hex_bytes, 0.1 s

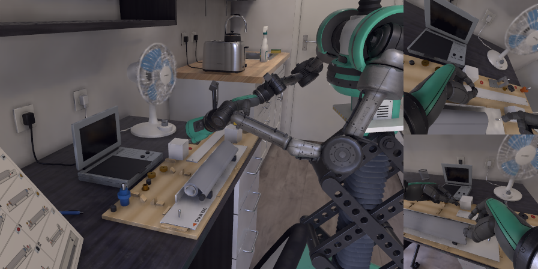R 112 373 1189, -33 79 -52, -91 -13 38, 16, tips 15 25 124, 15 68 125, 7 44 74, -10 40 66, -22 38 59. L -3 378 1125, 19 51 84, 97 -22 -8, 0, tips 15 -36 124, 16 -56 126, 7 -45 63, -10 -42 56, -22 -42 51. Base. Camera 511, 0 33 94, 100 0 0

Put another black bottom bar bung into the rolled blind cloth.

8448648027B48B87F3D5E80080080080080080080080080080080080080080080083889882A7BA8CF7E5FFF800800800800800800800800800800800800800800800800800800
